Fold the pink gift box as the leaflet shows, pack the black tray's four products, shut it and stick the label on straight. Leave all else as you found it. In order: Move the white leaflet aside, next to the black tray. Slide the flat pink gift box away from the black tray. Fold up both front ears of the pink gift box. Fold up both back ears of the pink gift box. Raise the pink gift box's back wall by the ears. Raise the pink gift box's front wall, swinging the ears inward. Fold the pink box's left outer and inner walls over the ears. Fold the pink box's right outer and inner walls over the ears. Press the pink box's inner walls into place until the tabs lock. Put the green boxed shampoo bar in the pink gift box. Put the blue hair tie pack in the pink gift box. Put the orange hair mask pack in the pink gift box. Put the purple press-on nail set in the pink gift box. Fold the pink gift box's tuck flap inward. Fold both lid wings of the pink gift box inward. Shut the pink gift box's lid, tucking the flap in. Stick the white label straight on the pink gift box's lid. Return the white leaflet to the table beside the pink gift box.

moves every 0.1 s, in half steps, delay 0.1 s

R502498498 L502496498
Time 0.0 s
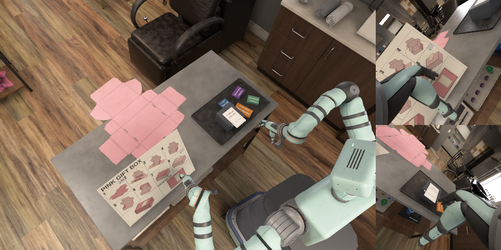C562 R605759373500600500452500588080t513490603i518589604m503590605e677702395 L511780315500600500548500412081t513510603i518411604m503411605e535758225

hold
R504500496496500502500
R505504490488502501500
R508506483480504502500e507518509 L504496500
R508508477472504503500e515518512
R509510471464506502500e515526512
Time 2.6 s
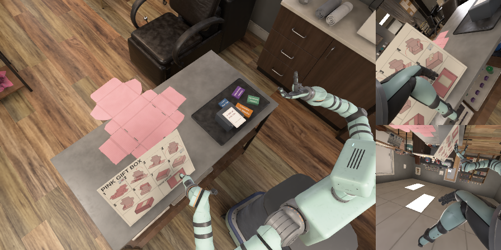C562 R616701411444428542427519434080t513490603i518589604m503590605e724755396 L511780315500600500548500412081t513510603i518411604m503411605e535758225

R558594620410532479500e524534476
R563610595410524473500e526528476
R572618569412518471500e530522477
R584616548414514471500e537514473
R603604532416512474500e545500472
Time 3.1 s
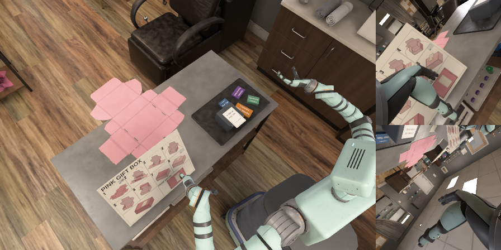C562 R633730443455500589411488455080t513490603i518589604m503590605e733763389 L512780315500600500548500412081t513510603i518411604m503411605e535758225

R627584521416514478500e557482469
R646558510415520484500e566464466
R657522497419524490500e568446463
R658488486424528495500e566430460
R645454474432532497500e560414460
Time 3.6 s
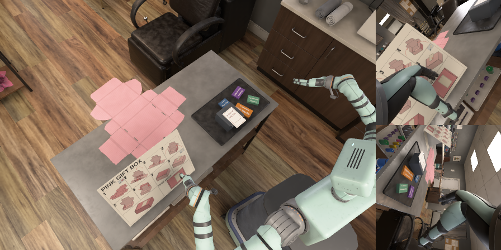C562 R669752447473571565404479483080t513490603i518589604m503590605e749757380 L512780315500600500548500412081t513510603i518411604m503411605e535758225

R626424464440534500500e550400461
R598404459448532501500
R564394458458530502500
R534394461468526503500e506404477
R512400465476522502500e498410478
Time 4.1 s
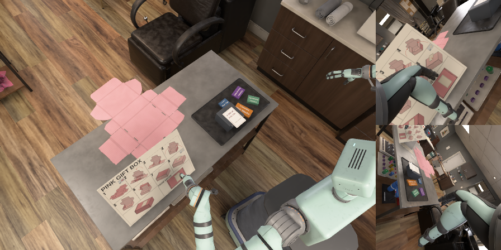C562 R700733437485596525405479523080t513490603i518589604m503590605e761732369 L512780315500600500548500412081t513510603i518411604m503411605e535758225

R495412469482518502500e489424487
R486426475486514503500e487438491
R484442478490510503500e484448496
R484454482492506501500
R487468487494504501500
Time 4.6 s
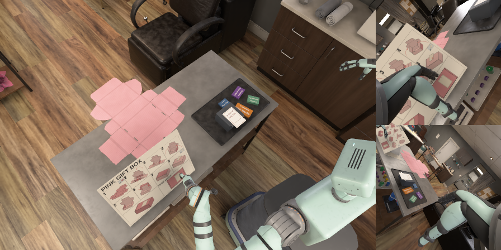C562 R699711429485598510411482541080t513490603i518589604m503590605e759713366 L512780315500600500548500412081t513510603i518411604m503411605e535758225

R493478491498504502500
R496490496
hold
hold
hold
hold
